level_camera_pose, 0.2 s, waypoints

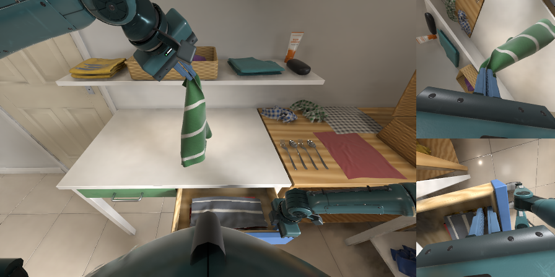R 257 629 183, 1 100 1, 0 1 -100, 10. L -47 132 381, 35 70 62, -74 61 -29, 3. Base. Head 0 43. Camera 1403, 0 68 73, 100 0 0
R564657296501600501500501400010 L488533345535570562426561471003 B500500500 E500500

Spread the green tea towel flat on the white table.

R564657293501600500500500400010 L488533345535570562427562471000 E501499
